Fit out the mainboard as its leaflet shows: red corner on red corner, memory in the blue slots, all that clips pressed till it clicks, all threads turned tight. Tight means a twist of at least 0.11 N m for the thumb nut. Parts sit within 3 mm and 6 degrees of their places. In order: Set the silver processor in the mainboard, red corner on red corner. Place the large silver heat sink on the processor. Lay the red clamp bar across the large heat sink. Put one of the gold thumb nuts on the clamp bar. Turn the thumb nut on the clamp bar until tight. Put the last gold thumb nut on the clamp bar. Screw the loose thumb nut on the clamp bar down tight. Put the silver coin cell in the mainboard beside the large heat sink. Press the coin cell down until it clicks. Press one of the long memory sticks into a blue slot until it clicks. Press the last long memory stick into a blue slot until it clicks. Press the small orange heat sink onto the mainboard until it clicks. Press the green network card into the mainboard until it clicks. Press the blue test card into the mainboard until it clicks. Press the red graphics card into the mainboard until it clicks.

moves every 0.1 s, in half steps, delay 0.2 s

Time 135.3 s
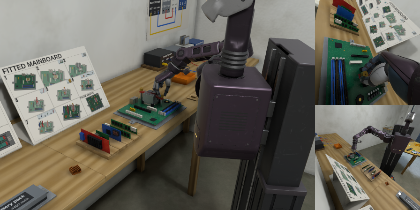C526 R513641570500600500402500479012t513524605i520548606m506550606r492534555l482533550e586575541

Rt502525491i498489495m499491495l501500498
Rl501500498
Rt503522492r500500498l501501498
Rr500500498
Rr500500498l500500498e502512500
Re504518499
R498498498500508500500m500490495r500500498l500500498e509520498
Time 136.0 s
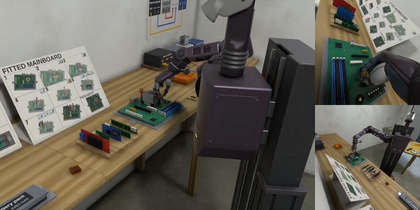C526 R513641570500600500402500479009t513527604i520548605m505550605r492534551l483534546e587576541

R496498497500528500500
R498500498500548500500
R498500498500558500500r500501498l500501498
R498500498500558498500
R498500500502554500500
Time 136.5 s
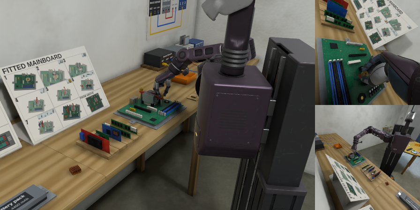C526 R513641570500600500400500502009t511528604i521547605m506550605r492534549l482534544e589572539

R498498502502550500500t508521492r499501499
R498498502500542500500e441418499
R498500498498536500500t510521492i497490496m499488495e460452499
R498500498500532500500
R498500500500532502500e529532499
